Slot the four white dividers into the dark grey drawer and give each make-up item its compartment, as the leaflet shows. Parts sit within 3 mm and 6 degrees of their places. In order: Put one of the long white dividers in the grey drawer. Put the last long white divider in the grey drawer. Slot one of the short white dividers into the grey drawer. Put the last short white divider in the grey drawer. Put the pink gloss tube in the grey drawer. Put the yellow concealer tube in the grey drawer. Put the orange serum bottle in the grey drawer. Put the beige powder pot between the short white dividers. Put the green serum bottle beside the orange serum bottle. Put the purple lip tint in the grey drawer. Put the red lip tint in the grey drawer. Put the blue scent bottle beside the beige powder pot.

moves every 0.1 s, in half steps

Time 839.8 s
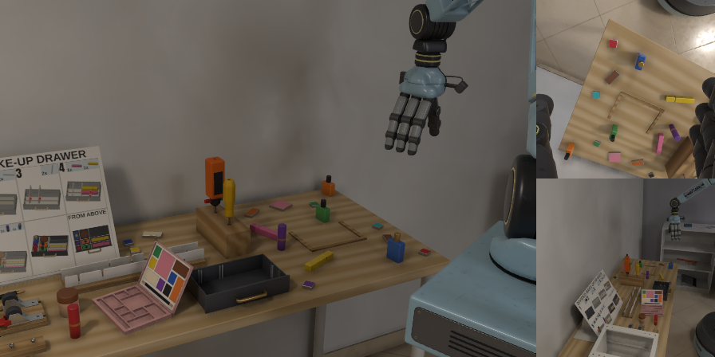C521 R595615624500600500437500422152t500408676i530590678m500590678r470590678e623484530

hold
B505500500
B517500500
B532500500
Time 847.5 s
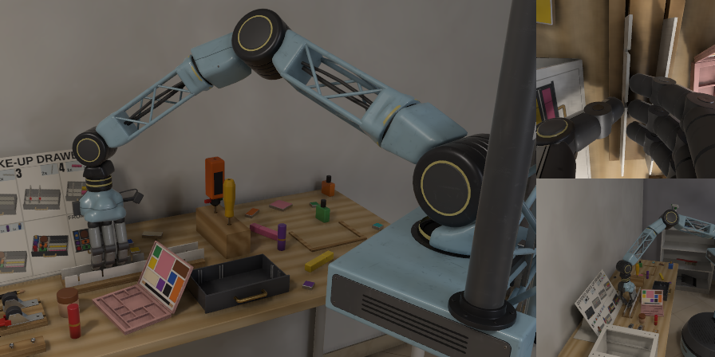C521 R407686587505600492547491412002t500486676i530512678m500512678r470512678e500555577

Rt500505500i500496500m500496500r500495500
Rt500501500i500499500m500499500r500499500
Rt500505498i500498499m500498499r500498499
R500500500t500509495i500496498m500496498r500496498
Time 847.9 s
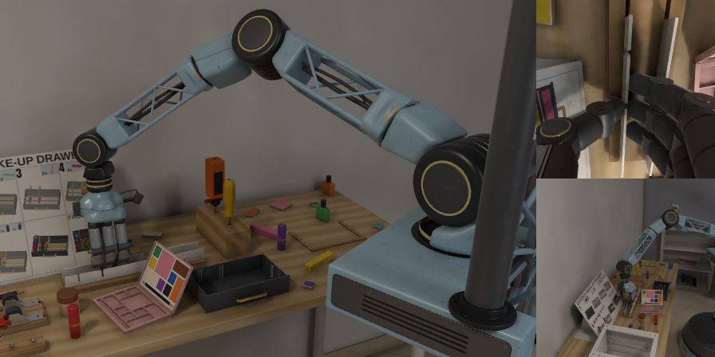C521 R407686587504600492547491412000t500487677i530511678m500511678r470511678e500555577

R500484500t500512494i500495497m500494497r500494497
R500460500
R501428499i500494498m500494498r500493498
R504408498499502499500t500511495r500494498
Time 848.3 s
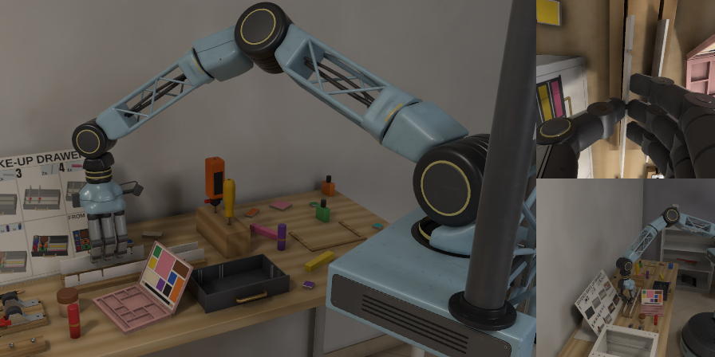C521 R407678587504600492547491412000t500489676i530510678m500510678r470510678e502549577

R510398498499512499500
R518402498501524499500e534432490
R535422495503540497500
R548448493506552497500
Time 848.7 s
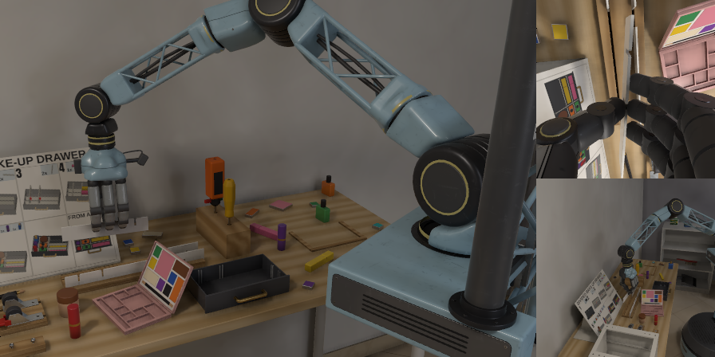C521 R411659586504600492531492405000t500489676i530510678m500510678r470510678e509535574

R555472491506564497500
R559484489506570497500
R562490489504572498500
R563490488504572498500
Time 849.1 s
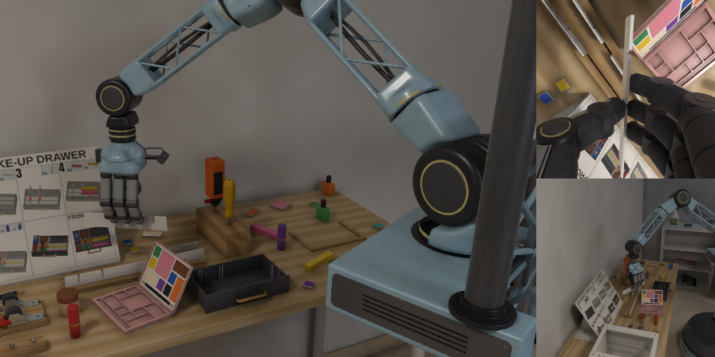C521 R424655584502600495481496402000t500489676i530510678m500510678r470510678e516520567

R563490488504572498500
R560490488504572498500
R560490488504572498500
R562490489504572498500
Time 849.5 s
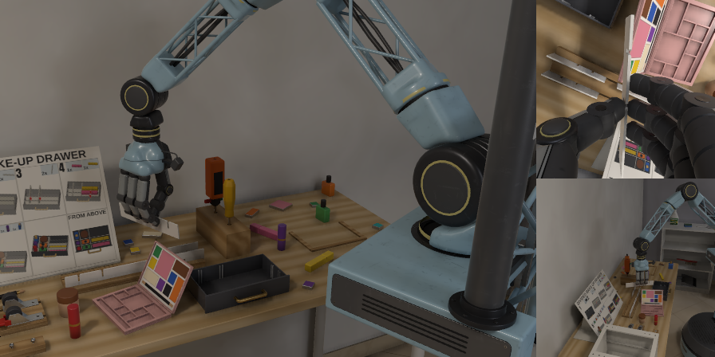C521 R437653582500600498433499425000t500489676i530510678m500510678r470510678e520507558

R563490488503572500500
R562492489503572500500
R562492489503572503500
R562490489503572503500
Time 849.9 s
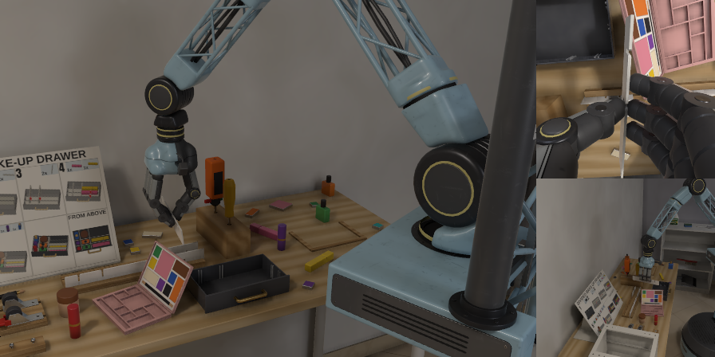C521 R450651579499600501405499470000t500489676i530510678m500510678r470510678e525498548

R563490488503572503500
R562490489503572503500
R560492488503570503500
R562492489502570504500
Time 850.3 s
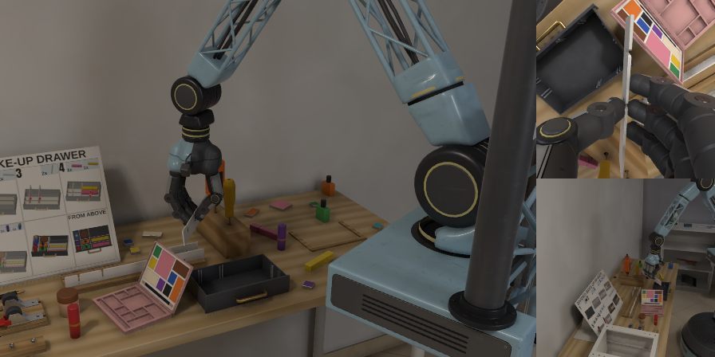C521 R463649577497600504403496523000t500489676i530510678m500510678r470510678e529490538

R562490489502572504500
R562492489502572504500
R559500487500568506500
R555512488500564506500
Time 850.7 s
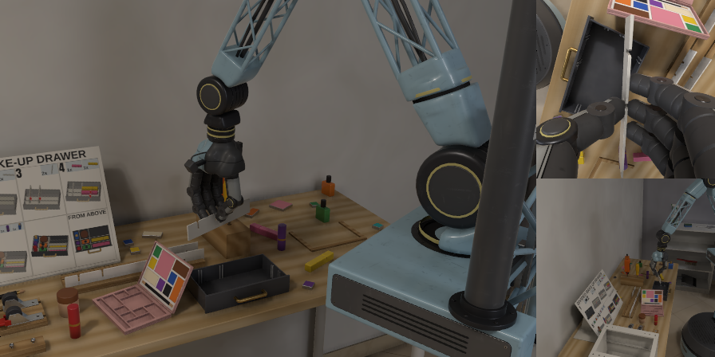C521 R476648574496600507428492569000t500489676i530510678m500510678r470510678e533485529

R545536493500552503500
R532560495500538503500
R518576498501522501500
R510578498500510500500
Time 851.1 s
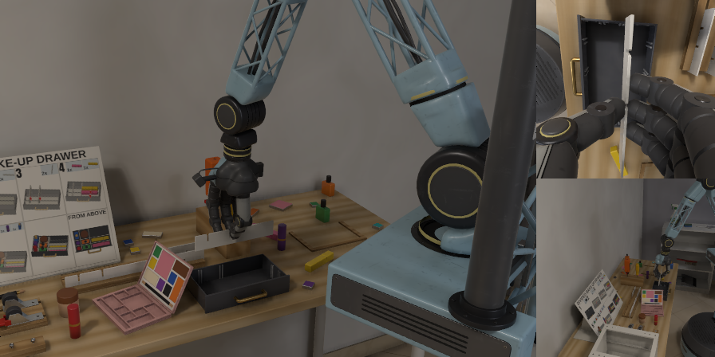C521 R484659573495600508452491587000t500489676i530510678m500510678r470510678e527488530

R501568499
R500554500
R501536501
R500520500
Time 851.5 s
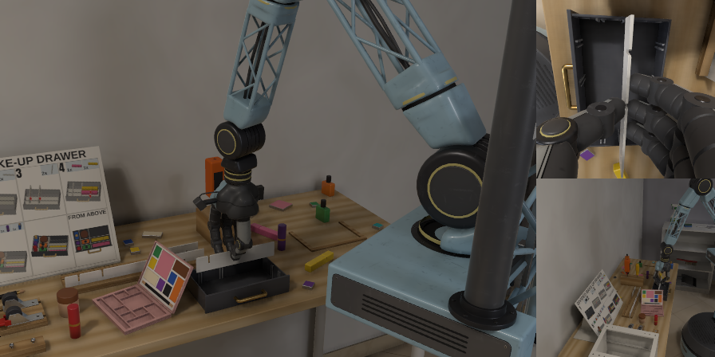C521 R484671573496600508453491588000t500489676i530510678m500510678r470510678e519496536

R500510500
hold
hold
hold
